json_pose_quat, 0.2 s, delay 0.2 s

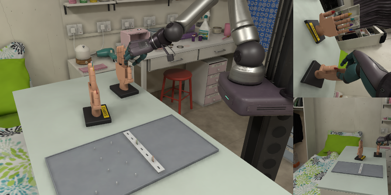R 543 -106 168, 41 -49 -77, 88 42 20, 12, tips 15 28 124, 15 66 125, 7 44 74, -10 40 66, -21 39 60. Base. Camera 503 921 528, -3 -89 -46, -100 3 0
{"arm": {"position": [0.543, -0.106, 0.168], "rotation": [0.328, 0.530, 0.777, -0.092], "gripper": 0.012, "thumb": [0.015, 0.028, 0.124], "index": [0.015, 0.066, 0.125], "middle": [0.007, 0.044, 0.074], "ring": [-0.010, 0.040, 0.066], "little": [-0.021, 0.039, 0.060]}, "base": [0.000, 0.000, 0.000]}

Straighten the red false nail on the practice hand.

{"arm": {"position": [0.541, -0.114, 0.241], "rotation": [0.327, 0.522, 0.783, -0.088], "gripper": 0.025, "thumb": [0.015, 0.019, 0.124], "index": [0.016, 0.074, 0.125]}}
